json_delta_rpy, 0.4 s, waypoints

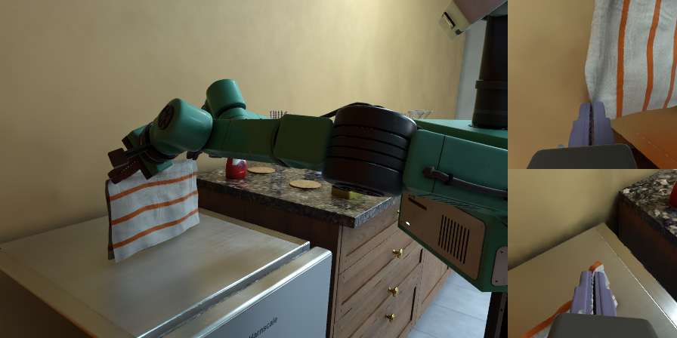R 523 -421 197, 31 -71 -64, -95 -21 -22, 2. L 661 -203 196, 58 -63 -51, -53 18 -83, 2. Camera 498 581 387, -12 -97 -22, -99 12 4

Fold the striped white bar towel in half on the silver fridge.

{"right": {"position": {"x": -0.7, "y": -1.4, "z": -0.6}, "rotation": {"roll": -0.4, "pitch": -0.3, "yaw": -0.7}, "grip": 0.05}, "left": {"position": {"x": 0.8, "y": 1.0, "z": 0.5}, "rotation": {"roll": 0.1, "pitch": 0.0, "yaw": 0.4}, "grip": 0.05}}
